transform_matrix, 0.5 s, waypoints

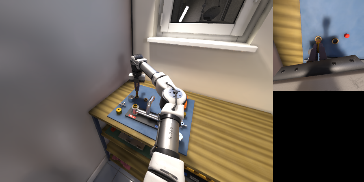R 879 177 91, 0 0 -100, 9 -100 0, 7. Base. Camera 256 22 526, 79 20 -58, 25 -97 0
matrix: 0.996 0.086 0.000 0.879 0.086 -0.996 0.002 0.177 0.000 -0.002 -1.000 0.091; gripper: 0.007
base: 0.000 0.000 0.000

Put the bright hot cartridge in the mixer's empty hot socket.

matrix: 0.953 0.303 0.003 0.803 0.303 -0.953 0.001 0.163 0.003 0.000 -1.000 0.160; gripper: 0.000
